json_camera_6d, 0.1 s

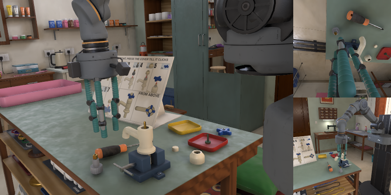R -108 80 691, 7 97 23, -5 -23 97, 44. Base. Camera 365, -6 -97 -24
{"arm": {"position": [-0.108, 0.080, 0.691], "rotation": [-0.996, 0.082, -0.027, -0.045, -0.229, 0.972], "gripper": 0.044}, "base": [0.000, 0.000, 0.000]}

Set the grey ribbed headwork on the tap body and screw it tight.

{"arm": {"position": [-0.133, 0.115, 0.700], "rotation": [-0.982, 0.106, -0.155, -0.176, -0.224, 0.959], "gripper": 0.044}, "base": [0.000, 0.000, 0.000]}
